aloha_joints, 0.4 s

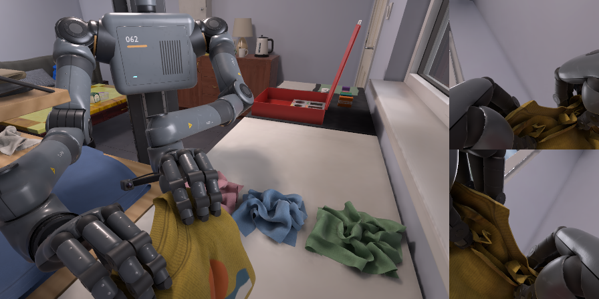R joints 42 14 10 59 114 -33 -96, 828 -159 973, 82 47 -32, 28 16 95, 3, tips 17 43 121, 25 62 125, 6 63 126, -13 55 121. L joints 52 7 -49 70 116 56 -85, 761 -94 979, 95 -1 -31, -31 -1 -95, 4, tips 18 -40 122, 25 -61 126, 6 -60 125, -13 -54 122. Torso joints 599. Base. Camera 989 -154 1199, -80 37 -47, 42 91 0
[0.916, 0.113, -0.850, 1.217, 2.028, 0.978, -1.482, 0.04, 0.018, -0.040, 0.122, 0.025, -0.061, 0.126, 0.006, -0.060, 0.125, -0.013, -0.054, 0.122, 0.725, 0.246, 0.178, 1.035, 1.982, -0.584, -1.682, 0.03, 0.017, 0.043, 0.121, 0.025, 0.062, 0.125, 0.006, 0.063, 0.126, -0.013, 0.055, 0.121, 0.599, 0.000, 0.000, 0.000]

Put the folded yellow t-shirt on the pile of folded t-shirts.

[0.921, 0.122, -0.857, 1.227, 2.040, 0.984, -1.487, 0.00, 0.021, -0.070, 0.106, 0.023, -0.036, 0.114, 0.006, -0.048, 0.119, -0.013, -0.053, 0.121, 0.726, 0.256, 0.163, 1.037, 1.998, -0.574, -1.681, 0.00, 0.022, 0.069, 0.107, 0.023, 0.038, 0.115, 0.006, 0.049, 0.119, -0.013, 0.055, 0.121, 0.589, 0.000, 0.000, 0.000]
